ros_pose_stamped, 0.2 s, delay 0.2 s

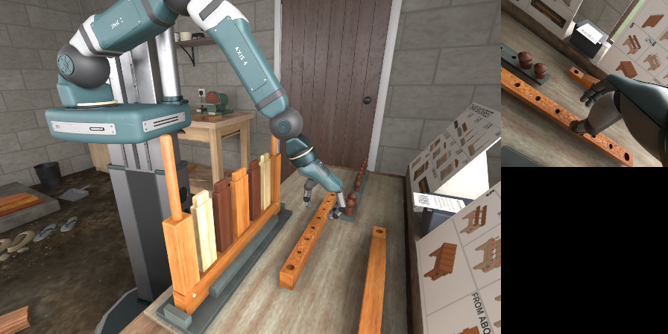R 6 622 882, -19 -11 -98, 21 97 -15, 44, tips 15 17 124, 21 77 126, 4 76 125. Base. Camera 583 630 1199, -89 -30 -34, -31 95 -2
pose: {position: {x: 0.0056, y: 0.6223, z: 0.8818}, orientation: {x: -0.112, y: -0.988, z: 0.066, w: 0.087}}
gripper: {position: 0.0441}
thumb: {thumb_x: 0.0151, thumb_y: 0.0172, thumb_z: 0.1245}
index: {index_x: 0.0208, index_y: 0.0766, index_z: 0.1256}
middle: {middle_x: 0.0040, middle_y: 0.0760, middle_z: 0.1251}
base: {forward: 0.0000, left: 0.0000, turn_left: 0.000}

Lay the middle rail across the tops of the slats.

pose: {position: {x: -0.0066, y: 0.6160, z: 0.8661}, orientation: {x: -0.112, y: -0.987, z: 0.077, w: 0.089}}
gripper: {position: 0.0360}
thumb: {thumb_x: 0.0151, thumb_y: 0.0233, thumb_z: 0.1238}
index: {index_x: 0.0208, index_y: 0.0719, index_z: 0.1252}
middle: {middle_x: 0.0040, middle_y: 0.0735, middle_z: 0.1246}
base: {forward: -0.0001, left: 0.0000, turn_left: 0.000}
